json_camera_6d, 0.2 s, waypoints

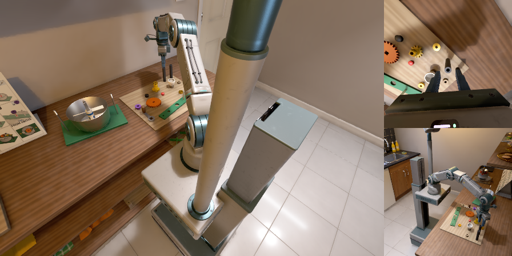R -180 -411 1093, -6 67 74, -6 -74 66, 37. Base. Camera 678, 6 -67 -74
{"arm": {"position": [-0.180, -0.411, 1.093], "rotation": [-0.996, 0.006, -0.089, -0.064, -0.744, 0.665], "gripper": 0.037}, "base": [0.000, 0.000, 0.000]}

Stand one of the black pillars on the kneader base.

{"arm": {"position": [-0.184, -0.393, 1.114], "rotation": [-0.997, 0.012, -0.082, -0.064, -0.741, 0.668], "gripper": 0.037}, "base": [0.000, 0.000, 0.000]}
